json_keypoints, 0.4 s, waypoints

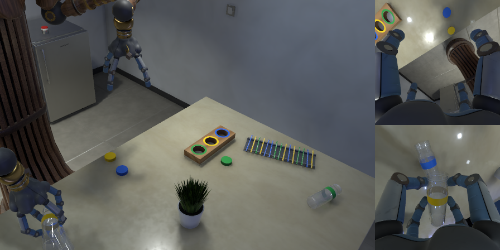R 797 -562 141, 28 18 -94, 95 6 29, 65, tips 0 -41 177, 41 1 177, 5 43 177, -44 -4 177. L 695 26 400, 0 0 -100, 0 -100 0, 195, tips 0 110 179, 110 0 179, 0 -110 179, -110 0 179. Base. Camera 1527 -1055 1123, -36 73 -58, 88 47 6
{"right": {"points": [763.4, -584.4, 254.2, 756.2, -565.0, 128.5, 837.4, -559.9, 153.6], "thumb": [0.0, -41.5, 177.1], "index": [41.4, 1.0, 176.9], "middle": [4.8, 43.3, 177.0], "ring": [-44.2, -4.1, 177.1]}, "left": {"points": [695.4, 25.3, 519.6, 695.1, -82.1, 399.3, 695.1, 133.3, 399.9], "thumb": [0.0, 109.7, 178.8], "index": [109.7, 0.0, 178.9], "middle": [0.0, -109.7, 178.8], "ring": [-109.8, 0.0, 178.8]}, "base": [0.0, 0.0, 0.000]}

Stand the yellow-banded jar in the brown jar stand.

{"right": {"points": [798.5, -483.0, 264.6, 817.8, -441.3, 148.4, 880.5, -458.5, 173.5], "thumb": [1.0, -25.9, 170.8], "index": [19.3, -14.6, 166.9], "middle": [-8.1, 21.3, 168.0], "ring": [-22.2, 8.7, 168.0]}, "left": {"points": [695.6, 25.5, 519.6, 695.3, -82.0, 399.4, 695.3, 133.4, 399.8]}}
